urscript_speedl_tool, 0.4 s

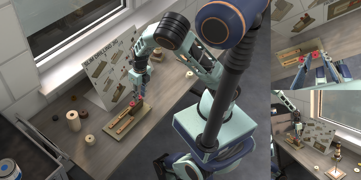R 24 1028 915, 1 100 0, 69 -1 72, 37. Base. Camera 1135, 0 73 68, 100 0 0

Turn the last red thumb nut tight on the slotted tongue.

speedl(in_tool([0.002, -0.001, -0.001, 0.00, 0.02, -1.25]), a=5)
rq_move(218)
set_base([0.000, 0.000, 0.000])
